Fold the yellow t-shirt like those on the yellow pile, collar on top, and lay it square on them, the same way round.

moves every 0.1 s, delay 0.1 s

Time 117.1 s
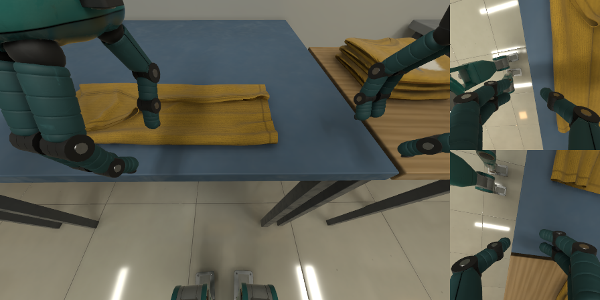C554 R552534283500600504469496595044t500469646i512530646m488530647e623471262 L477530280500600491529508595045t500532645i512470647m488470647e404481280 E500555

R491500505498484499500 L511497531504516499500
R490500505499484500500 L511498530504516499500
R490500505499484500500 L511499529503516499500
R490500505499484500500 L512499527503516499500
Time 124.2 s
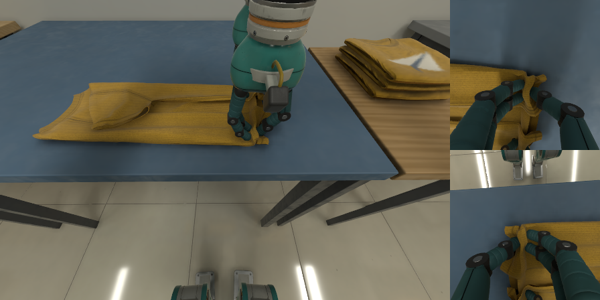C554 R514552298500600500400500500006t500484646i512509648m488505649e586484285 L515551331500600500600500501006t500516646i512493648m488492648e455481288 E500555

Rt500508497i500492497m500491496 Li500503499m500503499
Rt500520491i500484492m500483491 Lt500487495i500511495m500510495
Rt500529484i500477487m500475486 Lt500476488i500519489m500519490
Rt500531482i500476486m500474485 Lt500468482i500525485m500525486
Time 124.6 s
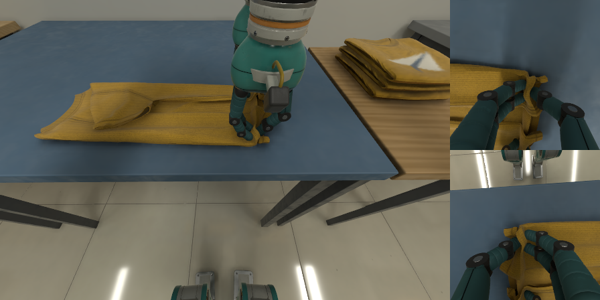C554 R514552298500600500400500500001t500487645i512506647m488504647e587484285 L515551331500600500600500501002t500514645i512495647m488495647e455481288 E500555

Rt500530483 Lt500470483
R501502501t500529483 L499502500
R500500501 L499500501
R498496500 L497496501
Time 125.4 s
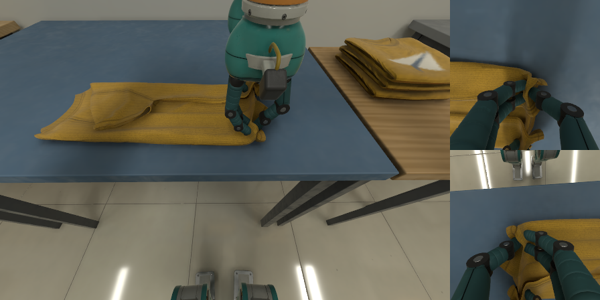C554 R511547298500600500400500500001t500487645i512505646m488504647e584482286 L513546331500600500600500500000t500513645i512496647m488496647e450479290 E500555

R491485500 L491485500
R490486500 L490486500
R490487500 L489487500
R489487500 L489487501
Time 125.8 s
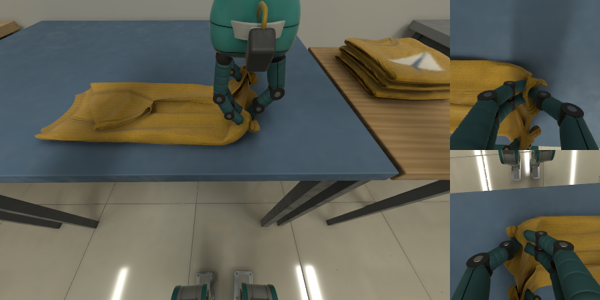C554 R507540298500600500400500500001t500487645i512505646m488504647e580479288 L508540331500600500600500501000t500513645i512496647m488496647e445475291 E500555

R489488500 L489488501
R488488500 L489488500
R488488500 L488488500
R487487500 L487488501
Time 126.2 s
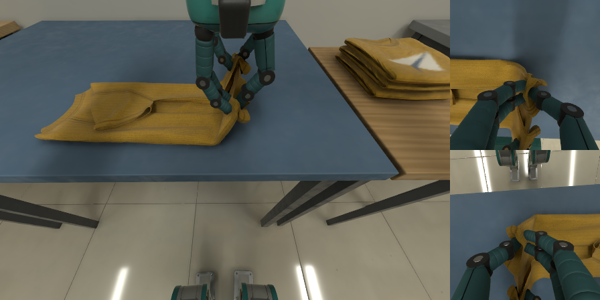C554 R502535298500600500400500500001t500487645i512505646m488504647e576476290 L503534331500600500600500501000t500513645i512496647m488496647e439472291 E500555

R487488500 L487488501
R487489500 L487488500
R486489500 L486489500
R486489501 L486490500
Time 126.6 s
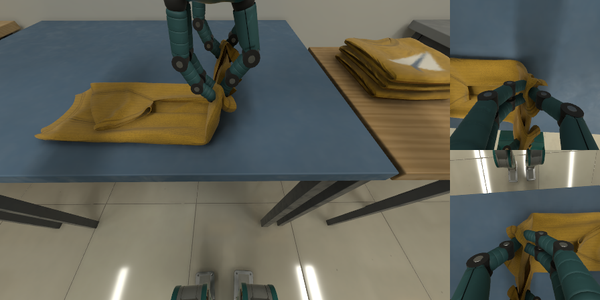C554 R496530299500600500400500500001t500487645i512505646m488504647e570473291 L497528331500600500600500501000t500513645i512496647m488496647e433470291 E500555

R486490500 L486491500
R488492500 L487492501
R489494500 L490494500
R493496500 L493496500
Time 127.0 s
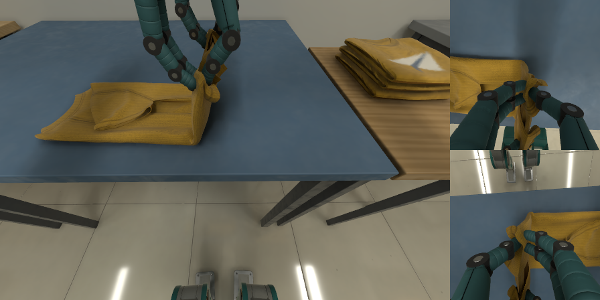C554 R490526299500600500400500500001t500487645i512505646m488504647e564471292 L492525331500600500600500501000t500513645i512496647m488496647e428468291 E500555

R496498500 L496498500
R498499500 L498499500
hold
hold
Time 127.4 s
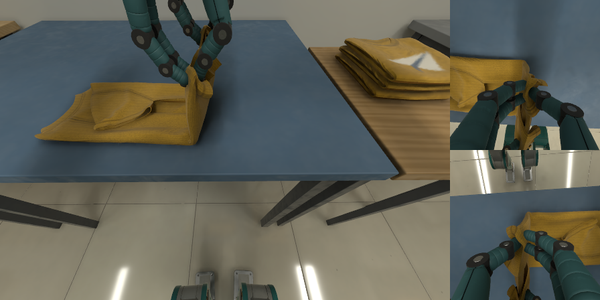C554 R489525299500600500400500500001t500487645i512505646m488504647e563471292 L490524331500600500600500501000t500513645i512496647m488496647e427467291 E500555

hold
hold
L500501501
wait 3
B501502500
B501507500
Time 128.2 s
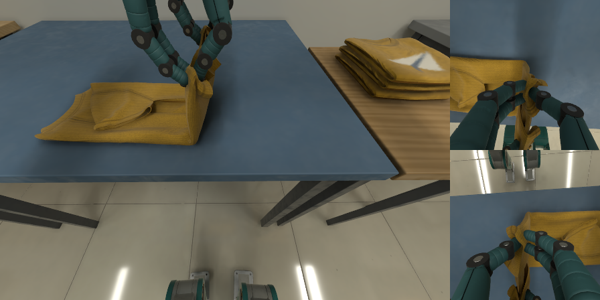C554 R489525299500600500400500500001t500487645i512505646m488504647e563471292 L490524331500600500600500501000t500513645i512496647m488496647e427467291 E500555

B500513500
B500519500
B500525500
B501529500
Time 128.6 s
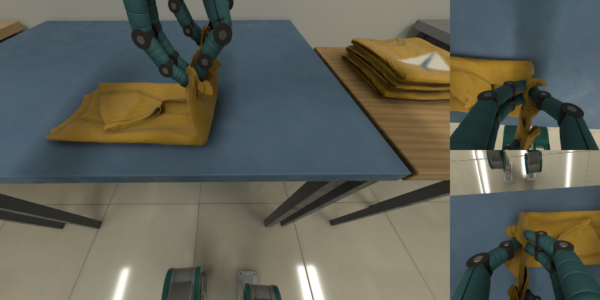C554 R489525299500600500400500500001t500487645i512505646m488504647e563471292 L490524331500600500600500501000t500513645i512496647m488496647e427467291 E500555

B501532501
B501533501
B501533500
B501532500
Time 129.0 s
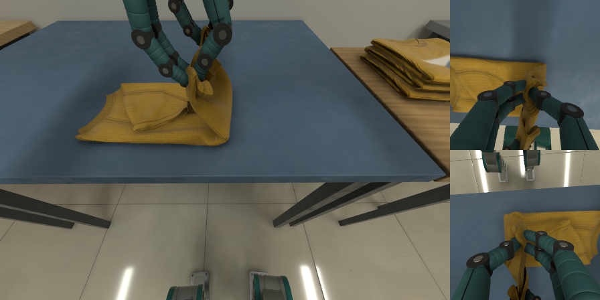C554 R489525299500600500400500500001t500487645i512505646m488504647e563471292 L490524331500600500600500501000t500513645i512496647m488496647e427467291 E500555

B501530500
B500526500
B500521500
B500515500
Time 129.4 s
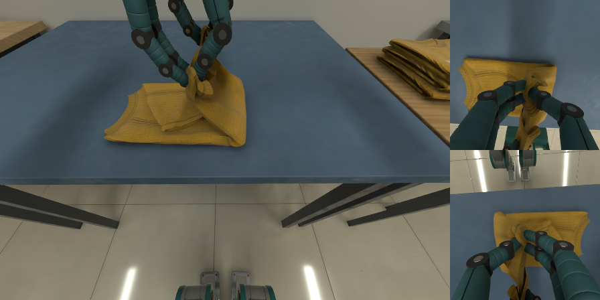C554 R489525299500600500400500500001t500487645i512505646m488504647e563471292 L491524331500600500600500501000t500513645i512496647m488496647e428467291 E500555

B500509500
hold
hold
hold
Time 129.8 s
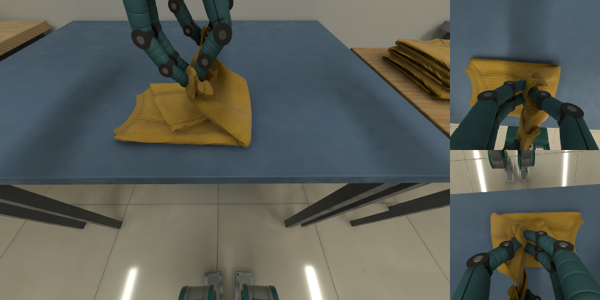C554 R489525299500600500400500500001t500487645i512505646m488504647e563471292 L490524331500600500600500501000t500513645i512496647m488496647e427467291 E500555

hold
hold
hold
hold
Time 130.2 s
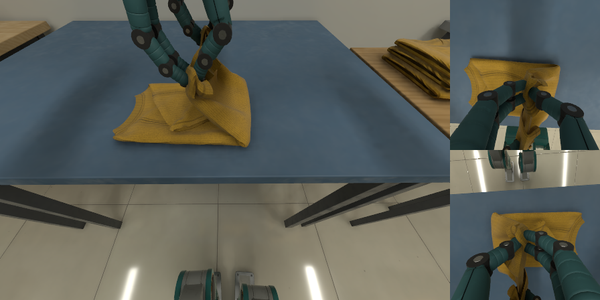C554 R489525299500600500400500500001t500487645i512505646m488504647e563471292 L490524331500600500600500501000t500513645i512496647m488496647e427467291 E500555

R499500500 L499500500
R497501500 L497501500
R493502500 L493502500
R490503500 L490503500
R488504500 L488504500
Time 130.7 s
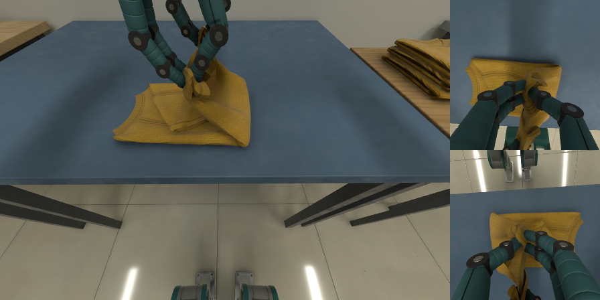C554 R487526299500600500400500500001t500487645i512505646m488504647e560471292 L488525331500600500600500501000t500513645i512496647m488496647e425468290 E500555

R486505501 L486505501
R486506501 L486506501
R486507501 L486507500
R487508500 L487507500
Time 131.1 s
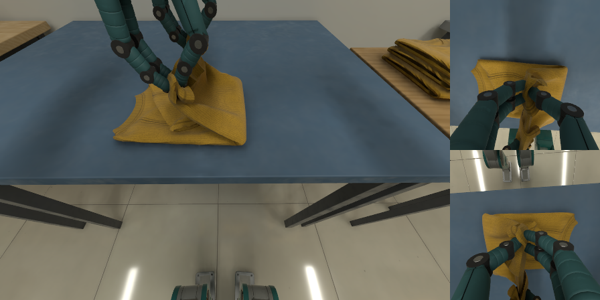C554 R481528299500600500400500500001t500487645i512505646m488504647e554472292 L482527332500600500600500501000t500513645i512496647m488496647e420469289 E500555

R488508500 L488508500
R489508500 L489509500
R489509500 L489509500
R490510501 L490509501
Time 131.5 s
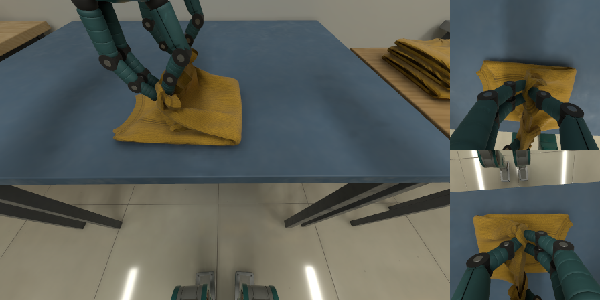C554 R476532299500600500400500500001t500487645i512505646m488504647e549474291 L477531331500600500600500501000t500513645i512496647m488496647e416471288 E500555

R491510501 L491510501
R492511500 L492511500
R492512500 L492512500
R492513500 L492513500
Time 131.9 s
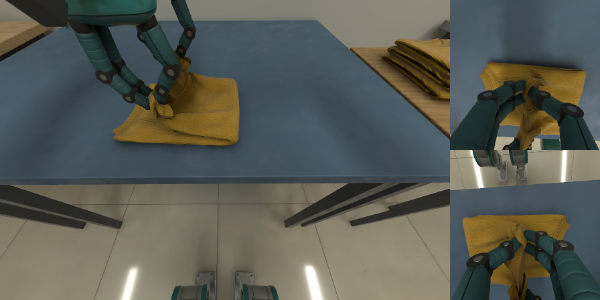C554 R472537299500600500400500500001t500487645i512505646m488504647e545477290 L473535332500600500600500501000t500513645i512496647m488496647e413473286 E500555

R492513500 L493513500
R493514500 L493514500
R494514501 L494514501
R496512500 L496513501
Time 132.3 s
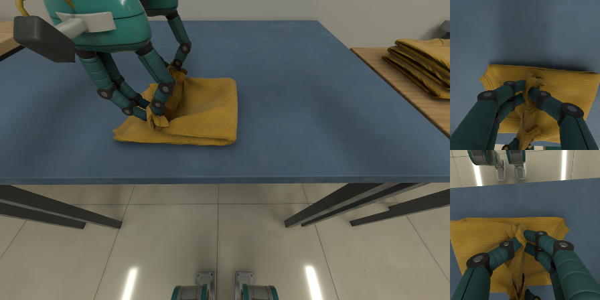C554 R468543300500600500400500500001t500487645i512505646m488504647e542480288 L470542332500600500600500500000t500513645i512496647m488496647e412476285 E500555

R497510500 L497510500
R498508500 L498507499
R499505500 L499504500
L499502500
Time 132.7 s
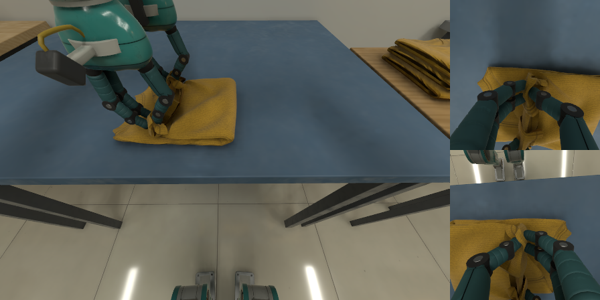C554 R467547300500600500400500500001t500487645i512505646m488504647e540481287 L469545332500600500600500501000t500513645i512496647m488496647e411477285 E500555

L500501500
hold
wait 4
L501500500
hold
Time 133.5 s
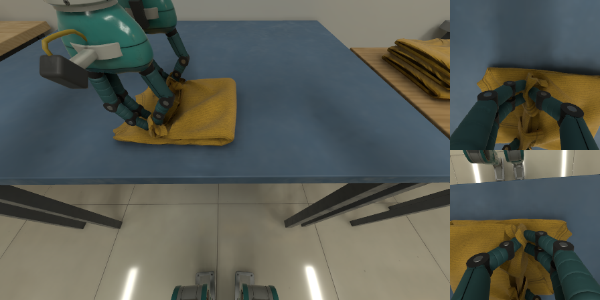C554 R467547300500600500400500500001t500487645i512505646m488504647e541482287 L469546332500600500600500501000t500513645i512496647m488496647e411478285 E500555

hold
hold
R500500500500500501500t500527484i500479488m500476486 L500500500500500501500t500473485i500522488m500521488
R500500500500500502500t500514493i500494495m500492494 L499500500500500502500t500486492i500507494m500507494
R499500500499500502500t500493499i500514499m500513498 L499500500500500502500t500506499i500486499m500486499
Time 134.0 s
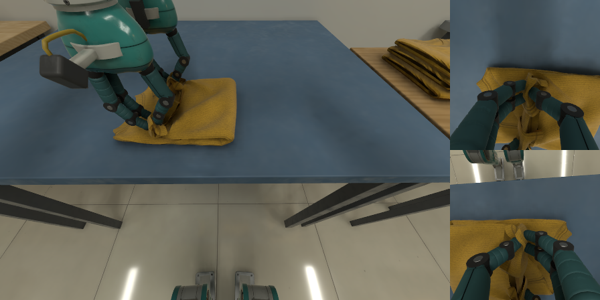C554 R467547300499600500400499500001t500487645i512505647m488504647e541482288 L469546332499600500600501501001t500513645i512496647m488495647e412477285 E500555

R498500499499500502500t500483501i500523500m500524499 L498500500500500502500t500517501i500478500m500478500
R497500499500500502500t500480501i500523500m500525500 L497499500500500502500t500520502i500476500m500476500
R497500500501500502500t500486501i500515500m500516500 L497499500500500502500t500514501i500485500m500485500
R497500501500500503500t500496500i500505500m500506500 L497500500500500502500t500504500i500494500m500494500
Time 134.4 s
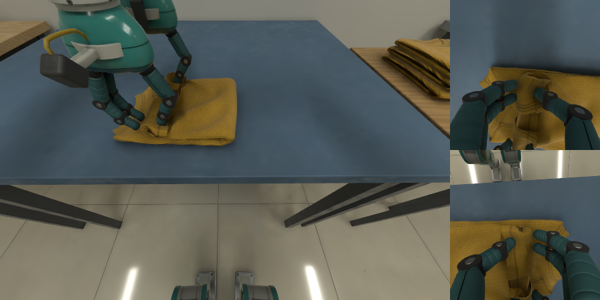C554 R466547299496600500400496500039t500471645i512527646m488527646e542482288 L468546332496600500600504501038t500529645i512474646m488474646e412477285 E500555

R497501500 L497500500500500503500
R496501500500500502500m500499500 L496500500500500503500
R495500500500500503500 L496500500500500502500
R495500500500500503500 L495501499500500502500
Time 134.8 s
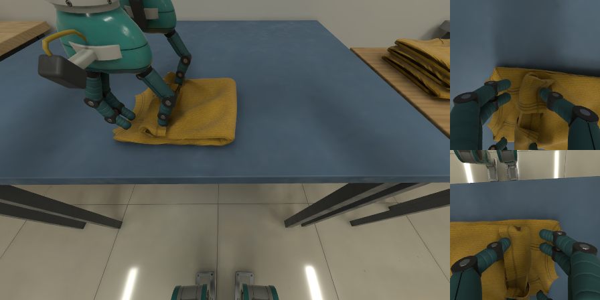C554 R464547300492600500400492500043t500469645i512530646m488530646e542483287 L466546332492600500600508501043t500531645i512471646m488470646e413476285 E500555

R495500500500500503500 L495500500500500503500
R495500500500500503500 L494500500500500503500
R494500500500500503500 L494500500500500503500
R492500500500500503500 L493500500500500503500
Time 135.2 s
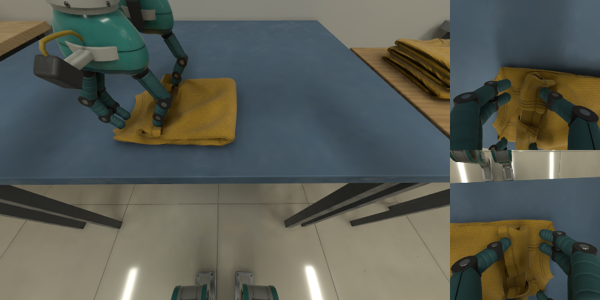C554 R462547300488599500401488500043t500469645i512530646m488529646e542484287 L464546332488599500599512501043t500531645i512471646m488470646e413476286 E500555

R491500500500500503500 L492500500500500504500
R491500500500500504500 L490500500500500504500
R490500500500500504500 L489500500500500504500
R489500500500500504500 L489500500500500503500
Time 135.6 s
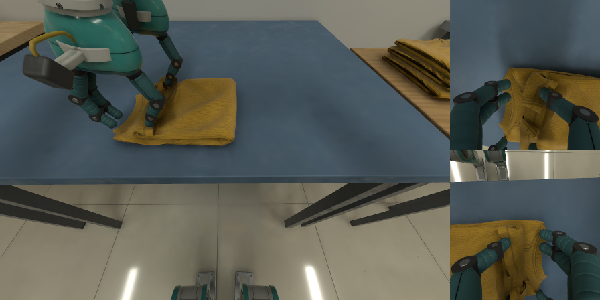C554 R458547300483598500402483500043t500469645i512530646m488529646e541485286 L460546332483599500599517501043t500531645i512471646m488470646e412475286 E500555

R489500500500500503500 L489500500500500503500
R489500500500500503500 L489500500500500503500
R489500500501500503500 L489500500500500503500
R490500500500500503500 L489500500500500503500
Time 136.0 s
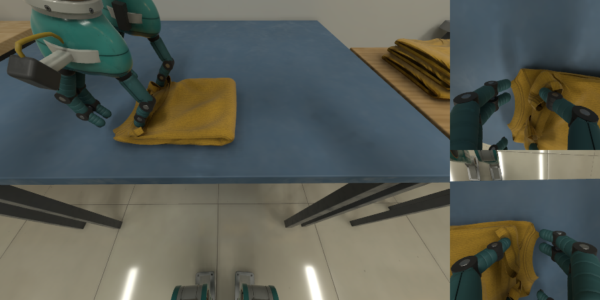C554 R453547300478598500402478500043t500469645i512530646m488529646e539486285 L455546332478598500598522501043t500530645i512471646m488470646e410474285 E500555

R490500500500500502500 L490500500
R489500500 L490500500500500501500
R489500500500500501500 L489500500500500501500
R489500500 L489500500
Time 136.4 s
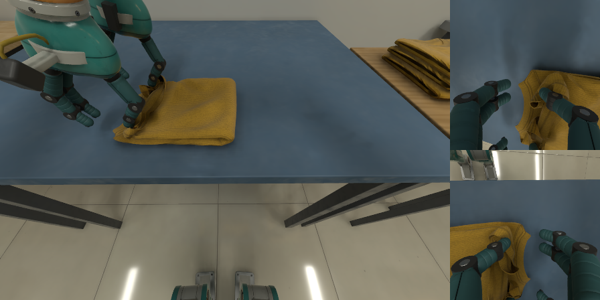C554 R448547299476597500403476500043t500469645i512530646m488529646e535486284 L450546332476597500597524501043t500530645i512471646m488470646e408474284 E500555

R489500500500500501500 L489500500500500501500
R490499500 L490500500
R491499500e492495499 L491499500
R492499500 L493499500
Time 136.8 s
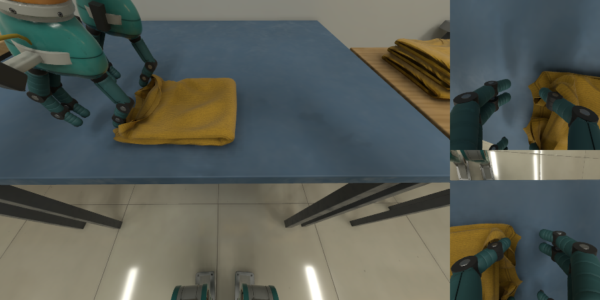C554 R444546299475597499403475500043t500469645i512530646m488529646e531485283 L445546332475597500597525501043t500530645i512471646m488470646e405473283 E500555

R495499500 L495499500
R497498500 L497498500
R498496500 L498496500
R499494500 L499493500
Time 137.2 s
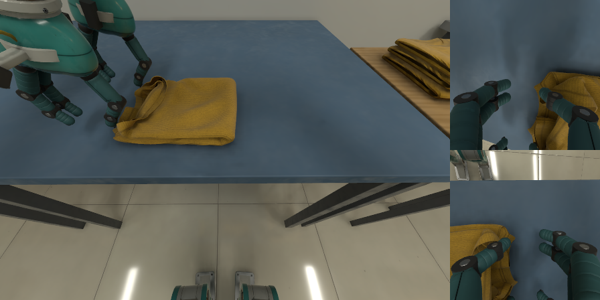C554 R442546299475597500403475500043t500469645i512530646m488529646e529484283 L443545332475597500597525501043t500530645i512471646m488470646e404472282 E500555

R499491500 L499491500
R499489500500500499500 L499489500500500499500
R499487500500500498500 L499487500
R499486500500500498500 L499486500500500498500
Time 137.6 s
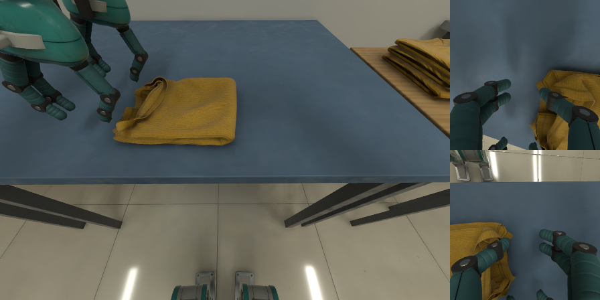C554 R441541300476597500403476500043t500469645i512530646m488529646e528481283 L443540332476597500597524501043t500530645i512471646m488470646e402470282 E500555

R499484500500500498500 L499485500
R500483500500500498500 L499483500500500498500
R500483500500500498500 L500483500500500498500
R500490500 L500489500
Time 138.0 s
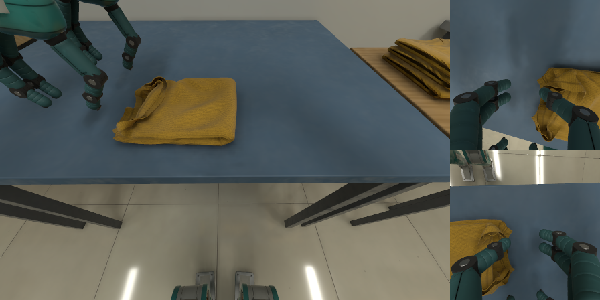C554 R441534300479598500402479500043t500469645i512530646m488529646e526477284 L443533332478598500598522501043t500530645i512471646m488470646e400466281 E500555

hold
hold
hold
R501500500501500500500t500495500i500505500m500505500 L501500500499500500500t500505500i500495500m500496500
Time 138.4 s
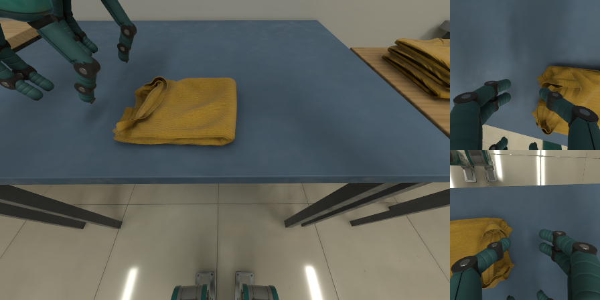C554 R441533300479598500402479500043t500469645i512530646m488529646e526476284 L443531332479598500598521501043t500530645i512471646m488470646e400466281 E500555

R503500500t500487500i500513500m500513500 L503500499498500500500t500513500i500487500m500487500
R505500501502501501500t500482500i500518500m500518500 L506500498497500500500t500518500i500482500m500482500
R507500502504501502500 L508500497497499501500
R509500503505501502500m500508500 L510501496496499502500
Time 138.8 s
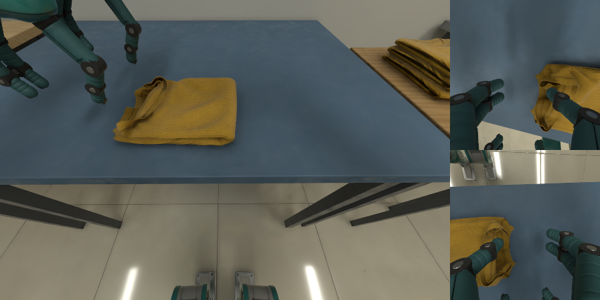C554 R443533300478597504402478500075t500453645i512545646m488545646e529477285 L445531331478598496598522500074t500547646i512455647m488455647e403466283 E500555

R510500503505501502500 L511501496495499502500
R511501503505501501500 L512501496495499502500
R511502503504501501500 L512500496495499502500
R510501504504501501500 L512501496496499501500
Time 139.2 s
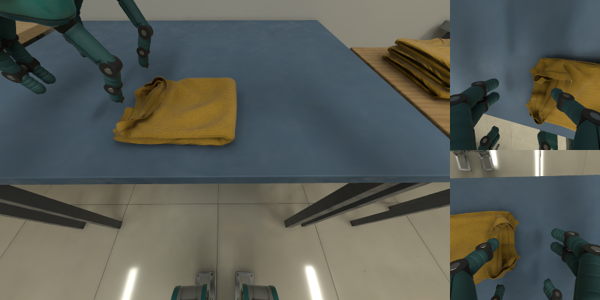C554 R448533302476596511403476500080t500451645i512548646m488548646e536478287 L450532329475596489597525500080t500549645i512452646m488452646e409467286 E500555

R510501504504501501500 L511502496496499501500
R510501503504501501500 L511502497496499501500
R510502503503501501500 L511502497496499500500
R510504505503501500500e510498502 L511503497497499500500
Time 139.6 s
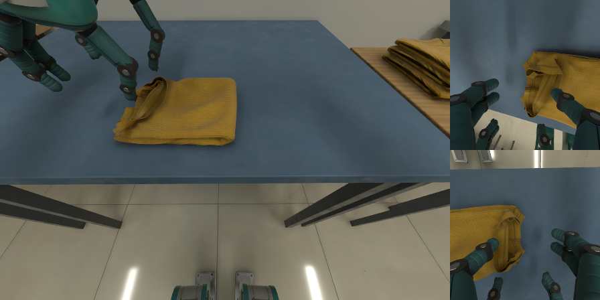C554 R452533303474595517403474500080t500451645i512548646m488548646e541479289 L455533327475595483597526500080t500549645i512452646m488452646e414468288 E500555

R510507506503501500500 L512506497497499500500
R510508505503501500500 L511509497497499500500
R510512505502501500500 L510512497
R507512504 L508511498499500500500
